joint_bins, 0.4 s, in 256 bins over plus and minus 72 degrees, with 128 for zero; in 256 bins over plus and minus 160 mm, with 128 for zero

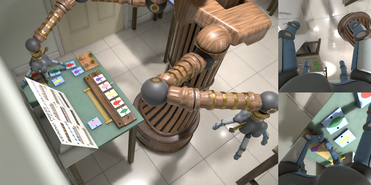R joints 40 91 -111 71 98 -71 -67, 815 -346 37, 0 0 -100, -10 99 0, 15, tips 0 -17 179, 146 0 158, 0 17 179, -146 0 158. L joints 15 108 72 132 -115 -91 -17, 148 626 345, 0 0 -100, 68 -74 0, 195, tips 0 110 179, 110 0 179, 0 -110 179, -110 0 179. Torso joints 278. Camera 831 804 1383, -31 -47 -83, -88 48 6

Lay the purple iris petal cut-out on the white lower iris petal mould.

128 128 128 128 128 128 128 5 128 132 128 128 128 128 128 123 128 128 128 128 128 128 128 128 128 128 128 255 128 128 128 128 128 128 128 128 128 128 128 128 128
